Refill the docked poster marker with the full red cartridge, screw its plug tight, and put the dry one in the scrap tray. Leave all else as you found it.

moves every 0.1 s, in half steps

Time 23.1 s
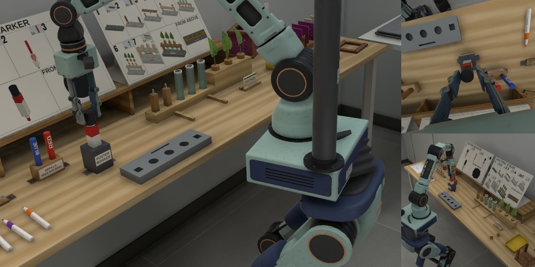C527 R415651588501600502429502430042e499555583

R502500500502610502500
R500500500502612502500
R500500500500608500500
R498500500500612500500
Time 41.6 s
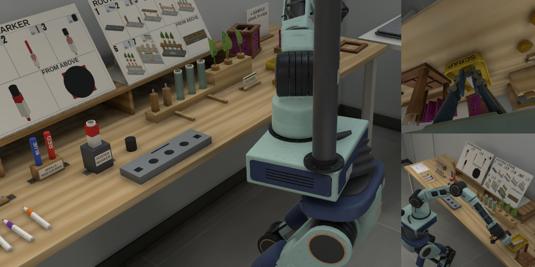C527 R582685737466583545421501439016e568583639

R500512500500500498516
hold
hold
hold
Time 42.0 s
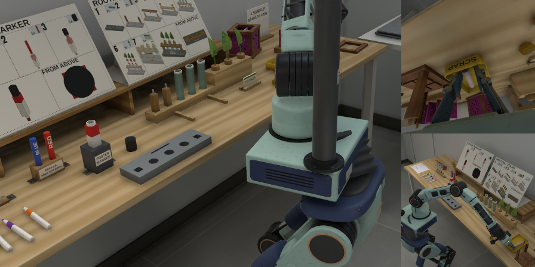C527 R582686737467583545421502439033e568584639

hold
hold
hold
hold
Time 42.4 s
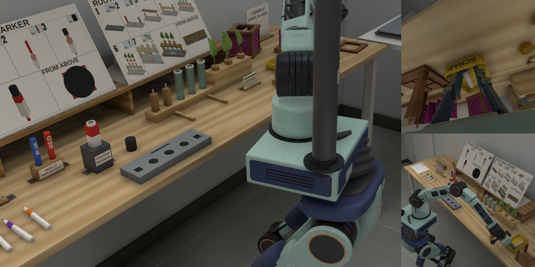C527 R582686737467583545421502439033e568584639

R500484500
R498466500
R491440492500494498500
R480424485503484496500
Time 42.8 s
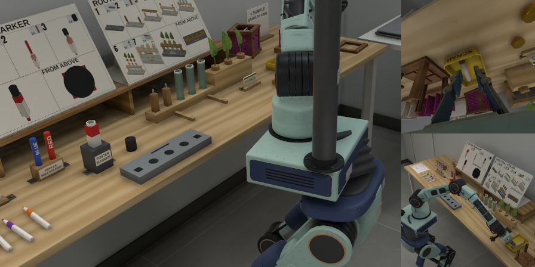C527 R581676736466583544423503436033e566580638

R462416472506470491500
R448424457508458487500
R435428451510452485500
R433432449510450485500
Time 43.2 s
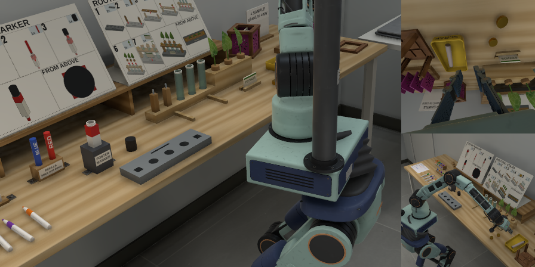C527 R569660727462584539447515417033e562566629

R427430448512446486500
R430432446512446486500
R426444443512446488500
R424458441514446488500
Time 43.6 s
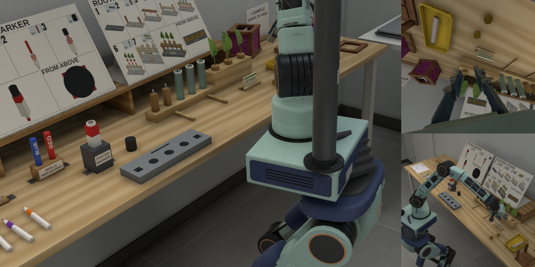C527 R554646715457584532485528405033e556555618

R419478440514448490500
R413490435515448492500
R412498431515446492500
R414500431517446493500
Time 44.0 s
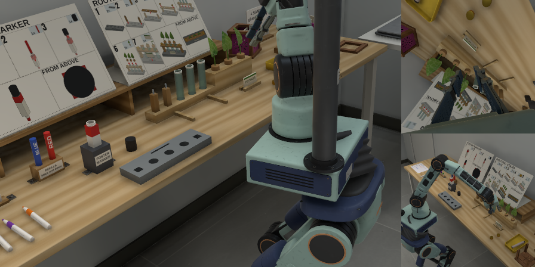C527 R537644703452584525519538410033e553547608

R410500431517448495500
R412500431517448495500
R414500433519448497500
R416500434518450499500
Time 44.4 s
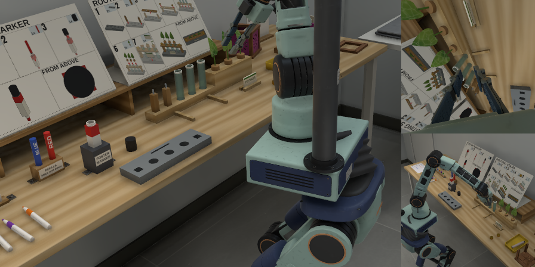C527 R515644686447583517557550434033e550543599

R414500431518450499500
R412498431520448499500
R414500433520448499500
R416500434522450502500
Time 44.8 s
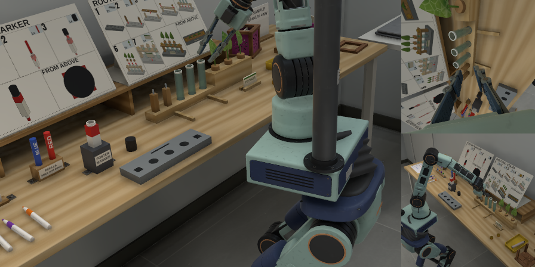C527 R496644671443582508577557469033e548540593

R414500431522450504500
R412498431522450504500
R412500433524450504500
R414500433523452506500
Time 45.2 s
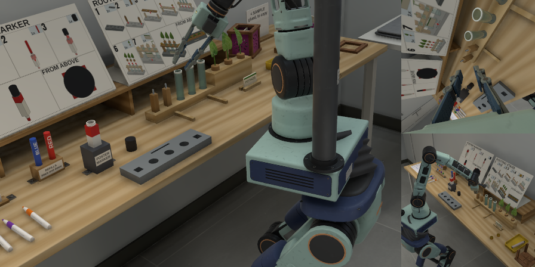C527 R477644656439580500579560510033e545539589

R416498434525452508500
R414498431525450510500
R412500431525452510500
R416500434525454510500
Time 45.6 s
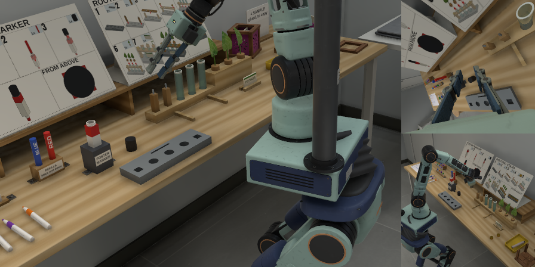C527 R457644641436576492564559549033e542539588

R414498431526452512500
R414498433526454512500
R414500433526454514500
R412500431528454515500
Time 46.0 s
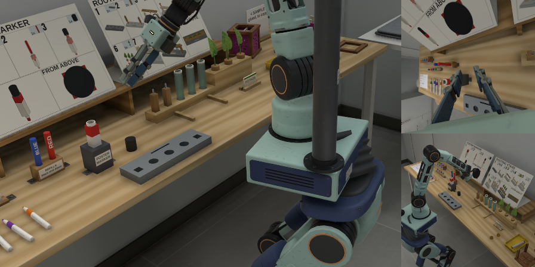C527 R438644627433573484536551578033e537540590

R414500433528456517500
R412502433527456519500
R415512436527456519500
R416520434529456521500
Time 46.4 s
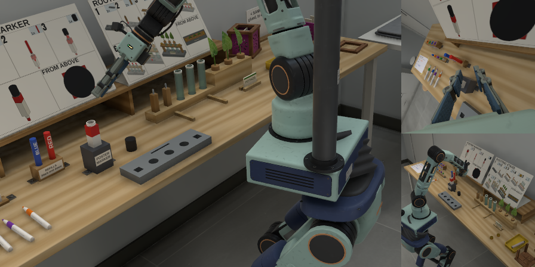C527 R419646612431568476500534594033e530544595

R419528436529458521500
R419530438529460521500
R423532441527462523500
R428530444525464522500
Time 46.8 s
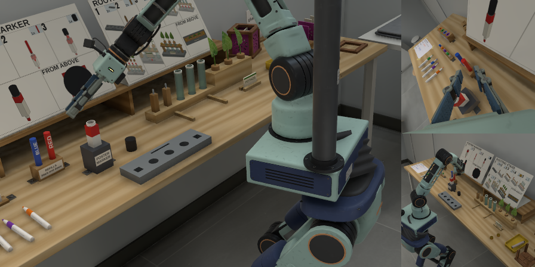C527 R401653598429563468467511594033e520553605

R446522461519474517500
R466514474513484510500
R484506489507492505500
hold
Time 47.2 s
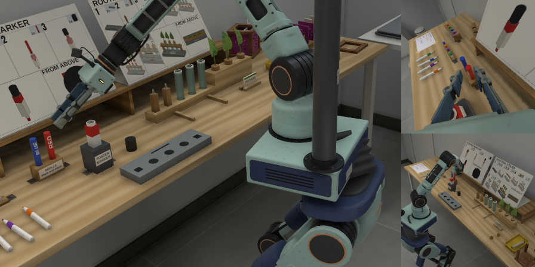C527 R394656593429562466456500590033e514559610

hold
hold
R494508497
R485516492
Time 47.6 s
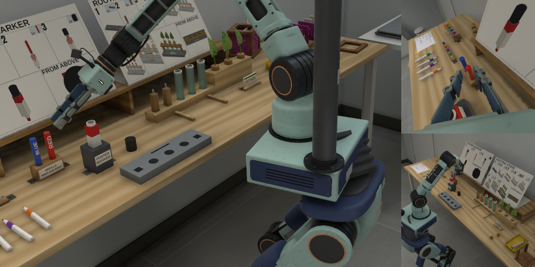C527 R393657593429562466457500590033e514560610

R476522486
R470526485
R472526487
R478522488
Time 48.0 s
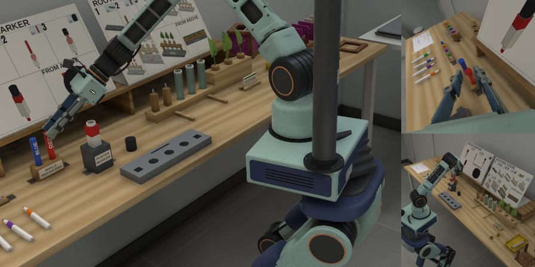C527 R387662590429562466456500590033e508565611

R485512493502502500500
R490508496
hold
R498500500
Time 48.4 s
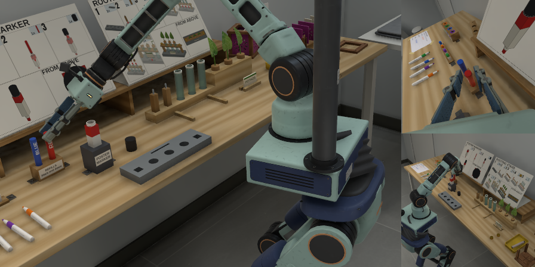C527 R386664589429562467457499590033e506567612

R500500500500500500475
R500500500
hold
hold
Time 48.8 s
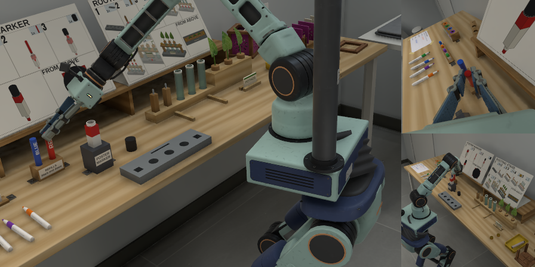C527 R386664589429562466457499590017e506567611

hold
hold
hold
hold
R500492500
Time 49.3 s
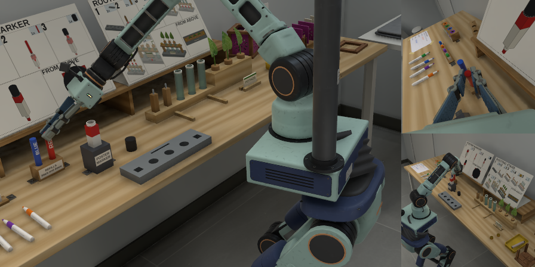C527 R385664589429562467457499590017e506567611

R500480500
R500464500
R502452498
R504442501
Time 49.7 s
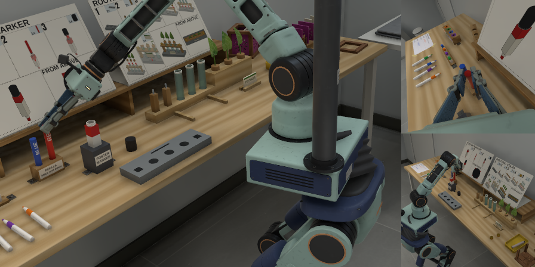C527 R386657589429562467457499590017e507562607

R506436499
R518434501
R530432501
R544430501
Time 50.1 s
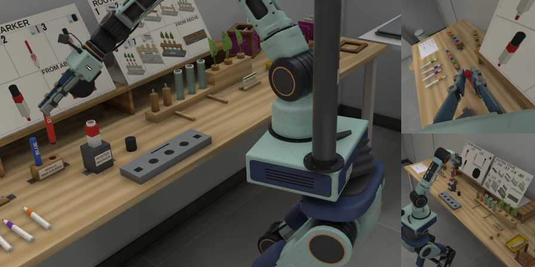C527 R390642589429562467457499590017e514553599

R557428501
R567436501
R571452501
R575472500
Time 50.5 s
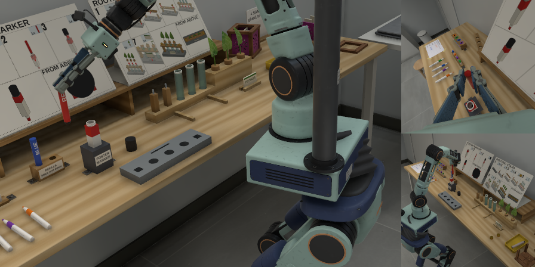C527 R403628589428562467458499591017e528543590

R575488500
R559498501
R536502500
R516502499
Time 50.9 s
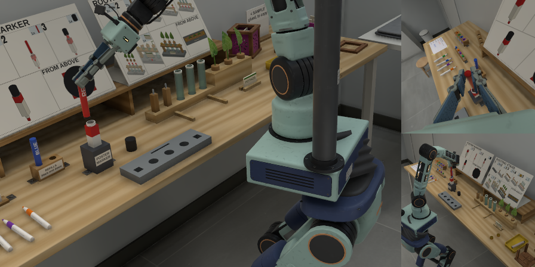C527 R415626589428561467457499590017e536538583

hold
R500502500
hold
hold
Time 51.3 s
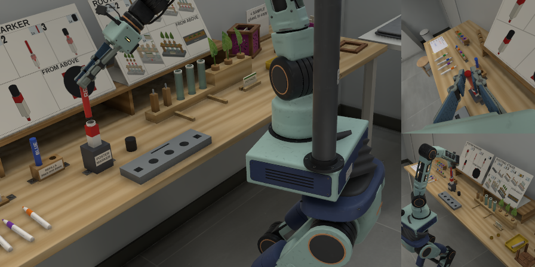C527 R417626589429562466457499590016e536538583

R502502502498500502500
R505506505
R504508503498500502500
R502510500
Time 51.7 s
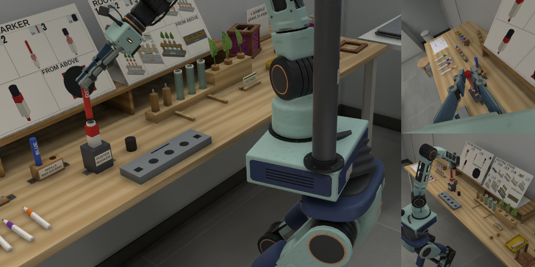C527 R417627590428561466457500590017e536538584

R500512500
R500512500
R500512500
R500510500
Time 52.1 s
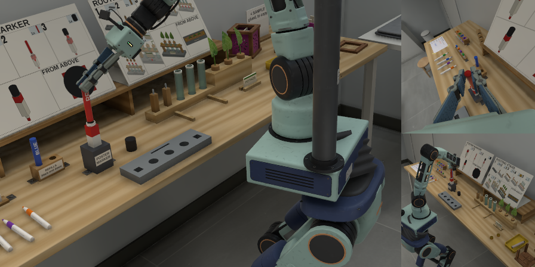C527 R417630590428560465457500590017e535539586

R500506500
hold
hold
hold
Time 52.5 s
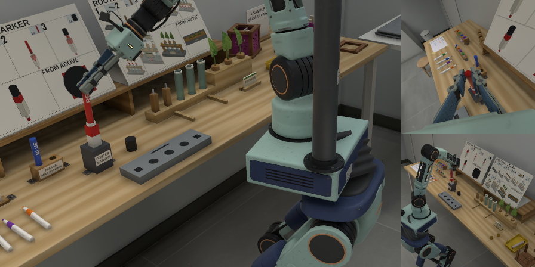C527 R417631590428560465457500590017e535539586

R500512500
R500528500
R500544500
R500556500
